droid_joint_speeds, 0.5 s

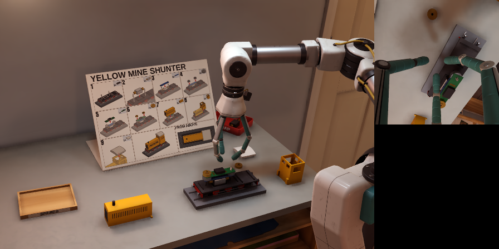R joints 114 29 -101 92 -75 87 73, 537 -38 95, 0 0 -100, -98 21 0, 34, tips 0 -24 199, 20 12 199, -20 11 200. Torso joints 264. Camera -419 768 878, 72 -50 -48, -54 -84 5

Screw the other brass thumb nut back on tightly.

[-0.18, 0.23, 0.02, -0.06, -0.17, -0.03, -2.12, 0.81, 0.000, 0.000, 0.000, 0.000, 0.000, 0.000, 0.000, 0.000, 0.000, 0.001]
